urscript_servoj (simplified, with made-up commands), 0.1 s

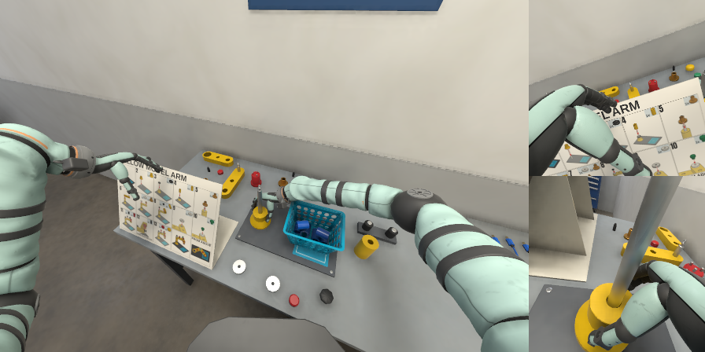R joints 71 31 -87 70 123 -31 2, 499 30 56, -34 34 -88, 71 71 -1, 62, tips 12 2 105, 18 76 105, 3 77 105. L joints 23 49 20 123 114 -121 75, 419 309 309, -3 -42 -91, -100 9 0, 81, tips 13 10 103, 18 -89 104, 3 -90 105. Torso joints 299. Base. Head 2 40. Camera 115 4 632, 72 2 -70, 3 -100 0
right: servoj([1.2383, 0.5358, -1.5162, 1.2205, 2.1459, -0.5488, 0.0399])
right: rq_move(58)
right: set_thumb([0.012, 0.002, 0.105])
right: set_index([0.018, 0.076, 0.105])
right: set_middle([0.003, 0.077, 0.105])
left: servoj([0.3954, 0.8582, 0.3525, 2.1385, 1.9920, -2.1091, 1.3076])
left: rq_move(0)
left: set_thumb([0.013, 0.010, 0.103])
left: set_index([0.018, -0.089, 0.104])
left: set_middle([0.003, -0.090, 0.105])
set_torso([0.299])
set_base([0.000, 0.000, 0.0000])
set_head([0.0272, 0.6992])

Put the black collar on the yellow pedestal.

right: servoj([1.2419, 0.5397, -1.5156, 1.2243, 2.1471, -0.5515, 0.0433])
right: rq_move(50)
right: set_thumb([0.013, 0.000, 0.105])
right: set_index([0.018, 0.079, 0.105])
right: set_middle([0.003, 0.079, 0.105])
set_base([0.000, 0.000, 0.0001])
